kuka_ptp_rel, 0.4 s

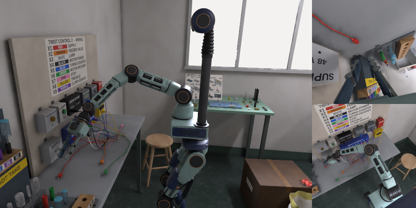R joints 6 67 48 80 3 16 -68, 632 432 124, 22 73 -64, -95 30 1, 27. Torso joints 382. Base. Camera 44 1430 744, 11 -95 -30, -99 -12 2

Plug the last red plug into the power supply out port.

PTP_REL {A1 -0.59, A2 8.10, A3 0.83, A4 -6.54, A5 -2.35, A6 1.51, A7 -4.33}
